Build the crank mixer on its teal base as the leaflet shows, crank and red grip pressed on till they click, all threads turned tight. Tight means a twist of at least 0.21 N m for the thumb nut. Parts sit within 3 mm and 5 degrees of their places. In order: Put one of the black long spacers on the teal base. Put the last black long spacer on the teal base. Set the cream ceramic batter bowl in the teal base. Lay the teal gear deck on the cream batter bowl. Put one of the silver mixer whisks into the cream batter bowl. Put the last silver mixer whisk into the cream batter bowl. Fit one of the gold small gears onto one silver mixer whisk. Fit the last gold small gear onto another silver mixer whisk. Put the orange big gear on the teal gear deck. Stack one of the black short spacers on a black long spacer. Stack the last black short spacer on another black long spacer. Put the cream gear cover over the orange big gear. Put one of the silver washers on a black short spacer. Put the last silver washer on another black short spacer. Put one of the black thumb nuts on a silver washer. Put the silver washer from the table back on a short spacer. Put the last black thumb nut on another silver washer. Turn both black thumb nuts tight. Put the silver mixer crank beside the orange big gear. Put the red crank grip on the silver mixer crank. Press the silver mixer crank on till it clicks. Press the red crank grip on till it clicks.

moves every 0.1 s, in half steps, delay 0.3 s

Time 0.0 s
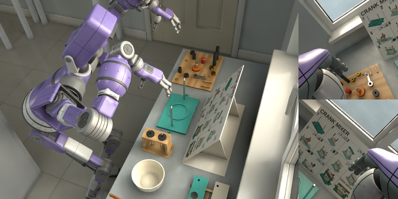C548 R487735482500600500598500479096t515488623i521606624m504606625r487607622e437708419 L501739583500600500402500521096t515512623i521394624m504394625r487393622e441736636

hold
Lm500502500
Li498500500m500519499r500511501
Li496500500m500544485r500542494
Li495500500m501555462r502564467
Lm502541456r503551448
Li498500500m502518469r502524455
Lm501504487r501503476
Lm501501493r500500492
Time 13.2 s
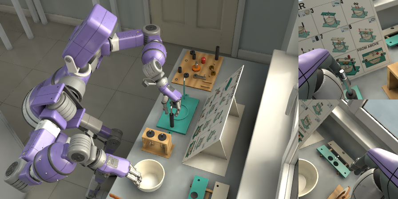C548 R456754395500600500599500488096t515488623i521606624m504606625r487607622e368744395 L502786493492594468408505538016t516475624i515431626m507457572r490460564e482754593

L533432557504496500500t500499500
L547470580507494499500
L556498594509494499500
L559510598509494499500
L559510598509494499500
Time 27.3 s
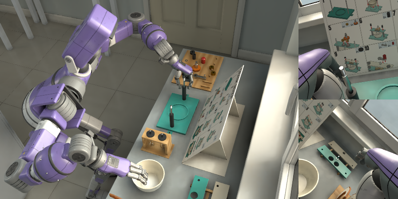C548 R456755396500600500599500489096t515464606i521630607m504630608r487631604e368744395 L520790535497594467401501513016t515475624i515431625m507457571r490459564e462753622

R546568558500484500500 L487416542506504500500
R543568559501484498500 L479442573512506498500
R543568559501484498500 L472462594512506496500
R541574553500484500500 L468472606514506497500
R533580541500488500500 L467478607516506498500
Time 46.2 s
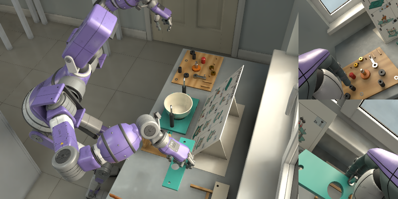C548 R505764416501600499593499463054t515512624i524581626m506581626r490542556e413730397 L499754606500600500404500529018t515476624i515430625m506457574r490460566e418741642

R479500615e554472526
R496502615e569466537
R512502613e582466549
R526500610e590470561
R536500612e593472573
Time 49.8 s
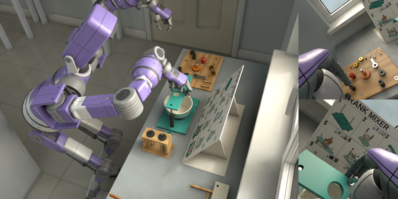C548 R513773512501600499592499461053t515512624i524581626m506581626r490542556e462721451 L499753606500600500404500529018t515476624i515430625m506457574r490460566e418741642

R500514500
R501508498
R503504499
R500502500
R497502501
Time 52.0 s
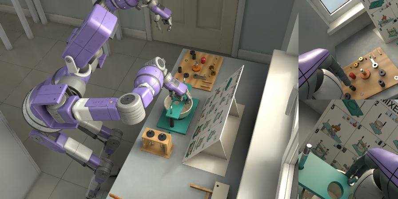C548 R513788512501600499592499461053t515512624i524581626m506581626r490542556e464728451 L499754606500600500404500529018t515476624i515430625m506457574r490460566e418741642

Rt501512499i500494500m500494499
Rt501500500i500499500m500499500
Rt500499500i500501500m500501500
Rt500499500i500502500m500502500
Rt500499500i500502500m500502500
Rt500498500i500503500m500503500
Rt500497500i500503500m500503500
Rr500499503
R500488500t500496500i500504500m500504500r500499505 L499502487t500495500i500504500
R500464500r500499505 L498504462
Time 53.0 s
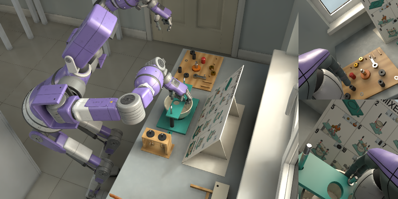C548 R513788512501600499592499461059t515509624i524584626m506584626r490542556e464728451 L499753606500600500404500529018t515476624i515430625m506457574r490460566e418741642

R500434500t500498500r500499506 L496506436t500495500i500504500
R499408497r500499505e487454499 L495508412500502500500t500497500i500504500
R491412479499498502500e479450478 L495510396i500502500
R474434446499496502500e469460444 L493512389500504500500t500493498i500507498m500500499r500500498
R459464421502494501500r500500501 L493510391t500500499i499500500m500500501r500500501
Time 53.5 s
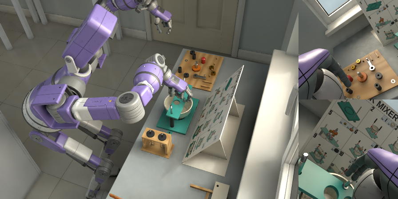C548 R513781512501600499592499461069t515505624i524588626m506589626r490541562e464725451 L499754599500600500404500529011t515471624i516433625m506457574r490460566e420741642

R454478406500494500500 L493510389t500496499i500505499m501500500r500500499
R452486400499492502500 L494510387500502500500t500503501i500498501m500500501r500500501
R451488402499492502500e435502404 L495512392t500499500i500502499
R450488402500494500500e425504404 L495512392498504499500t501494498i501506498m500500498r500500498
R450488402500494500500e417510408 L493510391t500502501i500499501m500499500r500500501
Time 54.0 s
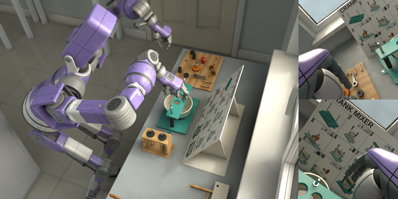C548 R506765498501600500594499465069t515505624i524589626m506589626r490540566e455717435 L497757571500600500405500531006t515468623i515437625m506457574r490460566e439740637

R452490400499494502500e413516417 L493510391500502500500r500500501
R453490403499494502500e408520423 L495510392500502500500e588488413
R452488405499494502500e401526429 L496512393i499499500m500500501e575488407
R450486402499494502500e394530437 L493510391500502500500e569488401
R450488402501494503500e392534447 L493512391500504500500e561490398
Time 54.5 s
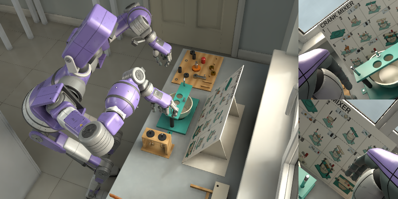C548 R493762472501600500596499471069t515505624i524589626m506589626r490540566e435720411 L496760542500600500406500533006t515468624i516438625m506456573r490460566e464739620

R450488400499494502500e390538457 L493512389e550494395
R452488400500494500500e392540469 L495510392e539492393
R451490402500492500500 L493510391498502499500e531492392
R452490405499492502500 L494510394e523496397
R451488402499494502500 L493512391500504500500e515494394
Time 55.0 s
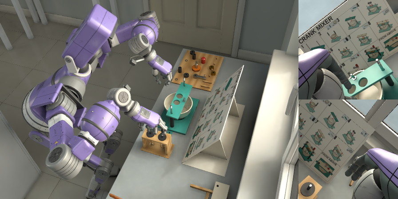C548 R481759446500600500597499476069t515505624i524589626m506589626r490540566e408728396 L495763514500600501406500535008t515470625i515437625m506456574r490460566e482736594

R452488400500494500500 L493512391
R451488402500494500500 L495510392498502499500
R451488402499494502500 L494520398498502499500
R453488403499494502500 L494538409
R459490416500494500500 L497548434498502499500
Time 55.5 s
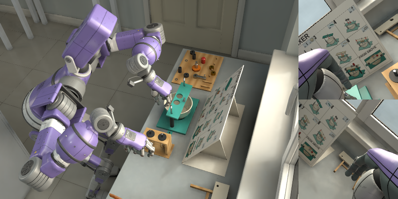C548 R468756420501600500598499483069t515505624i524589626m506589626r490540566e383739392 L493766485500600501407499537008t515470625i515437625m506456574r490460566e488734566

R466492434500494500500 L498552467e497524475
R480494459 L500540494e501516498
R492498484 L501520503
R499500497
hold
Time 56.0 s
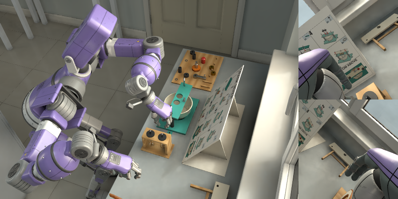C548 R457754397500600501599500488069t515505624i524589626m506589626r490540566e370745395 L492775465500600501408500538008t515470625i515437625m506456574r490460566e486738547

L500500500
L498506495
L494518489
L493528486
L494532489
L497532492
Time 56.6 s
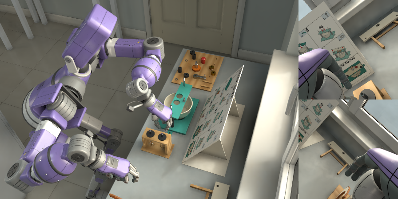C548 R456753395500600500599500489069t515505624i524589626m506589626r490540566e369745395 L492778465500600500408500538008t515470625i515437625m506456574r490460566e486739548

L499530497
L500522500t500494500i501505500
hold
Lt500494500i501505500
Lt500494500i500505500
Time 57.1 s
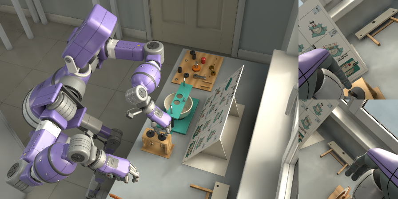C548 R456753395500600500599500489069t515505624i524589626m506589626r490540566e369745395 L491785462500600500408500538008t515470625i515437625m506456574r490460566e486744546

Lt500495500i500505500
Lt500498499i500502499
Lt500494498i501506498m500500499r500500499
Lt501491496i502509496m500500497r500500497
hold
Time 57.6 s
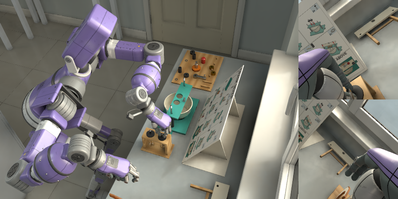C548 R456753395500600500599500489069t515505624i524589626m506589626r490540566e369745395 L491787462500600500408500538000t515463625i516443626m506456574r490460566e486745546

Lt501490497m500500497r500500497
Lm500500497r500500497
L500488500m500500497
L500464500t501491497i501509497m500500497r500500497
L500436500e498460495
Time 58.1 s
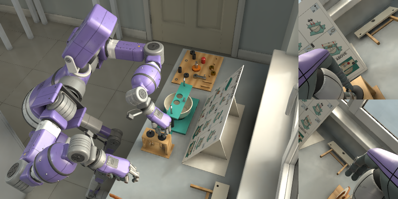C548 R456753395500600500599500489069t515505624i524589626m506589626r490540566e369745395 L491787462500600500408500538000t515462624i517444625m506456571r490460563e486745546

L500412500m500500497r500499497e496448494
L500398500e493442495
Re497500501 L500394500e489436495
L503398508m500500497r500499498e487424505
L509398521e487424521
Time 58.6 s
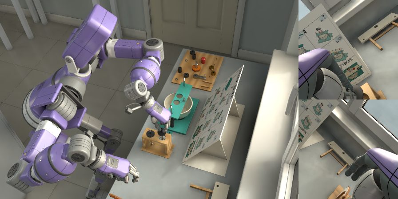C548 R456753395500600500599500489069t515505624i524589626m506589626r490540566e369745395 L491775462500600500408500538000t515461624i516443625m506456567r490459559e486738545

L517406542e489426543
L527426565e495446565
L535450583e502470581
L539474594e507496589
L539488596e505508593
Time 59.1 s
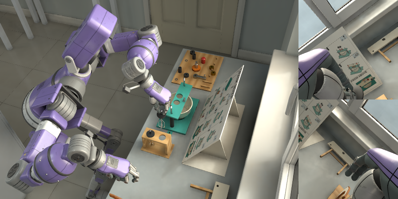C548 R456753395500600500599500489069t515505624i524589626m506589626r490540566e369745395 L492749467500600500408500539000t515461624i516443625m507456564r490458556e483719549

L540496598
L540502598
L540512597
L534536581
L523566555
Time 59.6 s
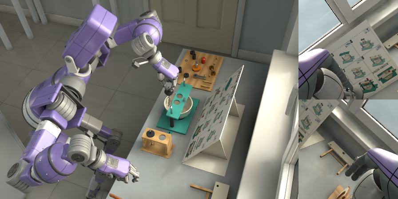C548 R456753395500600500599500489069t515505624i524589626m506589626r490540566e369745395 L502741490500600499408500539000t515461624i516443625m507456563r490458556e483718572

L511578531e497538540
L505568513
L501540503
L500520500
hold
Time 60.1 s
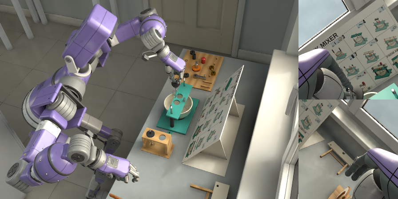C548 R456753395500600500599500489069t515505624i524589626m506589626r490540566e369745395 L509753508500600500408500539000t515461624i516443625m507456563r490458556e482728590

hold
L499504497500500496500
L499508497499500493500
L498512499
L500518500
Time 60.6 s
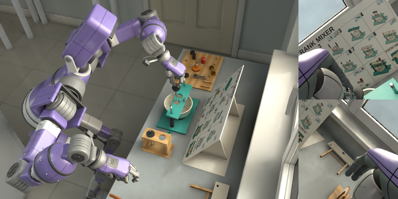C548 R456753395500600500599500489069t515505624i524589626m506589626r490540566e369745395 L509759509500600500408500539000t515461624i516443625m507456563r490458556e482730592

L500528500
L500536500
L500546500
L500554500
L500558500
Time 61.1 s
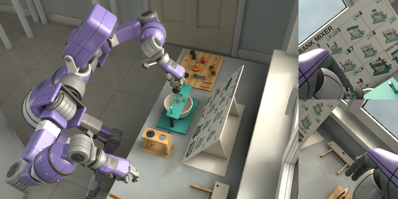C548 R456753395500600500599500489069t515505624i524589626m506589626r490540566e369745395 L509763508503600499408503538000t515461624i516443625m507456563r490458556e482733592

L500554500e500524506
L500548500e499518508
L500540500
L500526500
L500518500
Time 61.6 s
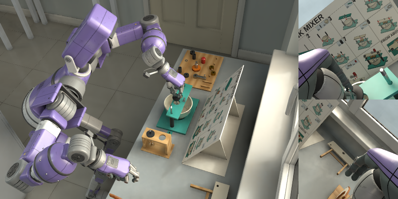C548 R456753395500600500599500489069t515505624i524589626m506589626r490540566e369745395 L509776508503600499408503539000t515461624i516443625m507456563r490458556e482740594

hold
hold
hold
L500500500t500496499i500505499
Lt500499500i500501500
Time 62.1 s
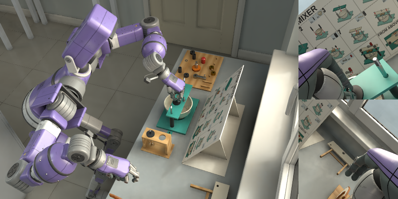C548 R456753395500600500599500489069t515505624i524589626m506589626r490540566e369745395 L509783508503600499408503538000t515461624i516443625m507456563r490458556e482743594

Lt500501500i500499500
Lt500502500i500498500
Lt500502500i500498500
Lt500503500i500497500
Lt500506500i499495500m500500503r500501504
Lt500506500m500501504r500501505
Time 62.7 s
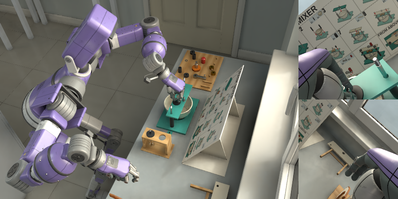C548 R456753395500600500599500489069t515505624i524589626m506589626r490540566e369745395 L509783508503600499408503538000t515464625i516441626m507456563r490458556e482743594

Lm500502505r500501505
Lm500500506r500501506
Lm500500505
Lm500499504
L500486500r500500502
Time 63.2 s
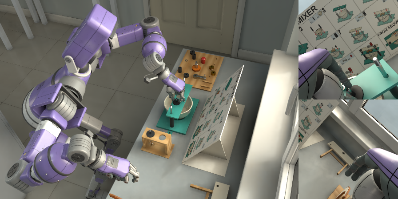C548 R456753395500600500599500489069t515505624i524589626m506589626r490540566e369745395 L509783508503600499408503538008t515470625i515436626m507457568r490459561e482743594

L500462500m500500502r500500501
L493438491t500499500i500501500
L481420477
L466430456e512450449
L449458434
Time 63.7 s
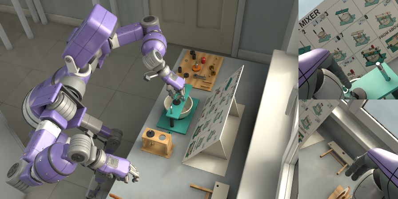C548 R456753395500600500599500489069t515505624i524589626m506589626r490540566e369745395 L509778508503600499408503538009t515470625i515436626m507457573r490460566e482741594

L436486420501500503500
L432498414
L432504414501500503500
L432506414e500482399
L436516420499500502500
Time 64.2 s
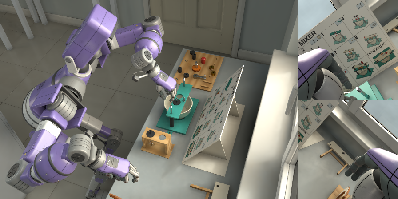C548 R456753395500600500599500488069t515505624i524589626m506589626r490540566e369745395 L497766493502600500408502539008t515469625i515437626m507457574r490460566e486732579

L440532426499500502500
L457546446
L477552471
L494540493
L499522502499500502500
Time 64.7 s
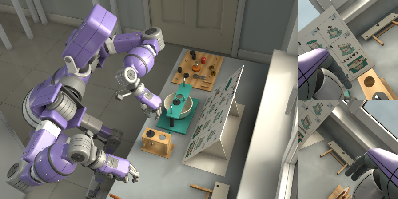C548 R456753395500600500599500488069t515505624i524589626m506589626r490540566e369745395 L480771472501600500408501539007t515469625i515437626m507457574r490460566e486730554

hold
L500500500
hold
L500506496
L495518487
L493528484
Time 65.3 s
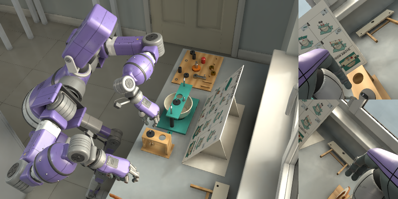C548 R456753395500600500599500489069t515505624i524589626m506589626r490540566e369745395 L479778470500600500408500538007t515469625i515437626m507457574r490460566e486735549

L495532487
L498530495e499508493
L499528497
L498520499t500495500i501506500
hold
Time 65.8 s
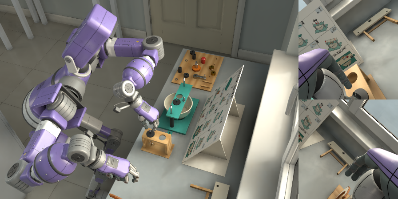C548 R456753395500600500599500488069t515505624i524589626m506589626r490540566e369745395 L478783468500600500408500538007t515469625i515437626m507457574r490460566e486737547

L500502500t500495500i501507500
Lt500495500i501507500
Lt500495500i501507500
Lt500498499i500504498
Lt501494498i501507497m500499499r500500499
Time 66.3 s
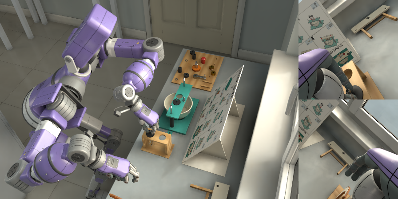C548 R456753395500600500599500489069t515505624i524589626m506589626r490540566e369745395 L478787467500600500408500538000t515465625i516442626m507457574r490460566e486739546

Lt501490496i501510496m500500497r500500497
Li502509497
Lm500500497r500500497
Li502510497m500500497r500500497
L500488500m500500497
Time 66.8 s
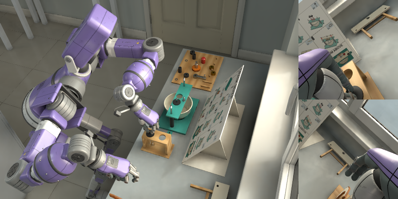C548 R456753395500600500599500489069t515505624i524589626m506589626r490540566e369745395 L478787467500600500408500538000t515464625i516445626m507456573r490460565e486739546

L500464500m500500497r500500497
L500436500t501494498i500507497m500500497r500499497
L500412500t501496499i500505498m500499498r500499498
L500398500r500499500e488424504
L499392502m500500501e483410510
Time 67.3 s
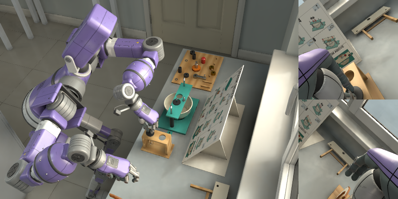C548 R456753395500600500599500489069t515505624i524589626m506589626r490540566e369745395 L478784467500600500408500538000t515463624i517445626m507457568r490460560e486737546

L505396509r500500501e482422517
L514400519e480424528
L528408537e485436548
L541428558e495464565
L552454573e505494578
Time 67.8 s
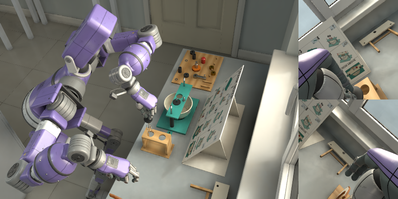C548 R456753395500600500599500489069t515505624i524589626m506589626r490540566e369745395 L478759468500600500408500538000t515464624i516445626m507456567r490458559e483720548

L561474583e507508587
L562490586e507518589
L562496586t502493498m500500501r500500501e502522590
L562498586i501506498m499500500
L563500589m500500499r500500499
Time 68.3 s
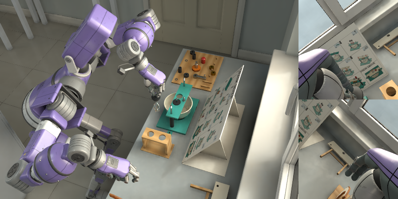C548 R456753395500600500599500489069t515505624i524589626m506589626r490540566e369745395 L489742483500600500408500538000t515464624i516445626m507456567r490459559e481712565

L563504589
L561512583t501493498i501507498r500499499
L552536569t501492498i501508498m500499499r500499499
L538566550t501491497i501509497m500499498r500499499
L519578527m500499498r500499498
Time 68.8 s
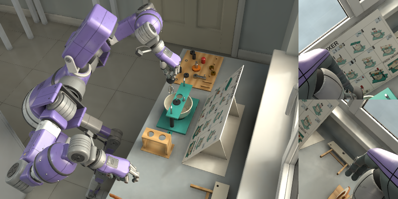C548 R456753395500600500599500489069t515505624i524589626m506589626r490540566e369745395 L505742506500600500408500539000t515464624i516445626m507456567r490459559e480719588

L506566511t501492498i501508497m500500498
L501544503t501495499i501505499m500501500
Lm500501502r500501502
hold
Lm500500502r500501503
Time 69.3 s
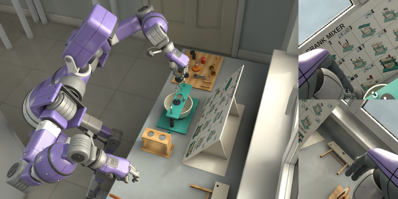C548 R456753395500600500599500489069t515505624i524589626m506589626r490540566e369745395 L513756518500600500408500539000t515463624i516446626m507455564r490457557e479730599

hold
L498502499499500497500
L498502499495500491500
L497504501494500489500
L496506500493500491500
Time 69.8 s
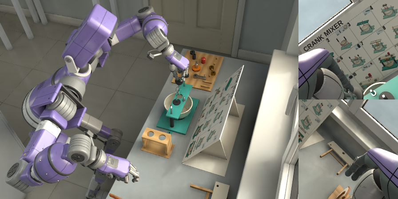C548 R456753395500600500599500489069t515505624i524589626m506589626r490540566e369745395 L514759518500600500408500538000t515464625i516445626m507456567r490458560e479731600

L498512499
L500514500499500497500
L500524500
L500536500
L500546500
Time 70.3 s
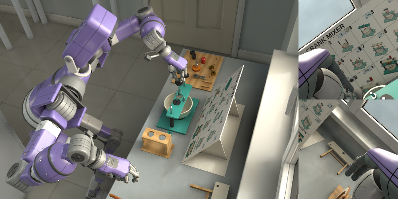C548 R456753395500600500599500489069t515505624i524589626m506589626r490540566e369745395 L513760518507600495408508538000t515464625i516445626m507456567r490458560e478733602

L500550500
L500554500
L500554500e498520506
L500550500
L500538500
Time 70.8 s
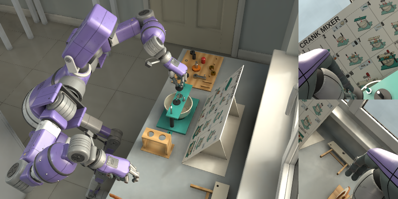C548 R456753395500600500599500489069t515505624i524589626m506589626r490540566e369745395 L513770518507600496408508538000t515464625i516445626m507456567r490458560e478739603

L500528500
L500520500
L500512500
hold
hold
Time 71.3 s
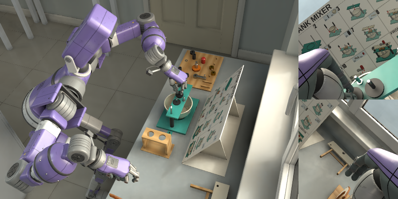C548 R456753395500600500599500489069t515505624i524589626m506589626r490540566e369745395 L513781518507600496408508538000t515464625i516445626m507456567r490458560e477744604

L500500500
hold
Lt500497499i500503499m500500501
Lt500501500i500500501m500500499
Li500499500m500500499
Lt500502500i500499500m500500499
Lt500502500i500497500
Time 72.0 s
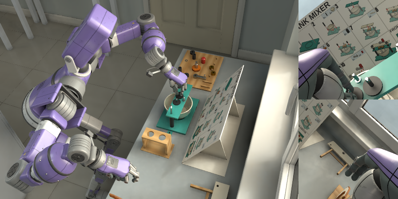C548 R456753395500600500599500489069t515505624i524589626m506589626r490540566e369745395 L513783518507600496408508538000t515464625i516445626m507456567r490458560e477745604

Lt500502500i499495500m500500501
Lt500508499i498484499m500500503r500501502
Lt500507500i498482498m500500505r500501504
Lt500504500i499492498m500500506r500501504
Lt500499500i500500499m500500502r500501503
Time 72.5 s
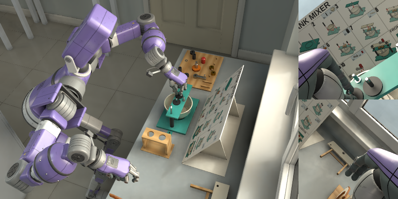C548 R456753395500600500599500489069t515505624i524589626m506589626r490540566e369745395 L513783518507600496408508538001t515467625i517446626m507456566r490458560e477745604

L500488500m499500502r500500502
L500464500t500498500i500503500m499500502
L503436503r500500501
L507416509
L522418526t500506500i500495500m500500501e490462513
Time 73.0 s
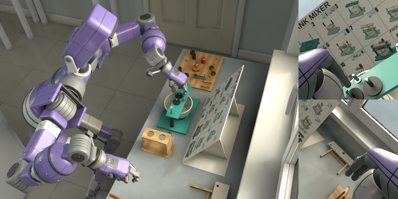C548 R456753395500600500599500489069t515505624i524589626m506589626r490540566e369745395 L513782518507600496408508538011t515472624i515434625m507456572r490460565e477744604

L542442550501500503500e480470527
L556480568
L562514575501500503500
L563538578501500503500
L563544578501500503500
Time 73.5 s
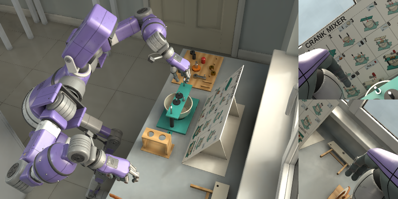C548 R456753395500600500599500489069t515505624i524589626m506589626r490540566e369745395 L518764523507600496408508538016t515475625i515432625m506456574r490460566e475736607

L561544577
L562544575502500501500
L562542575504500502500
L562544575
L561544577501500503500
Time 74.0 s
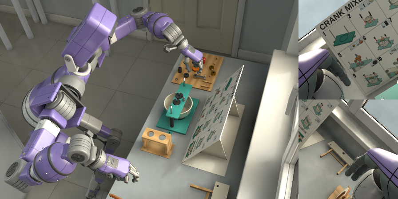C548 R456753395500600500599500489069t515505624i524589626m506589626r490540566e369744395 L534772543504600497408505538018t515477624i515430625m506457574r490460566e469741616

L561542577501500503500e503508499
L562542575
L564542576504500502500
L557548567
L549564559502498501500
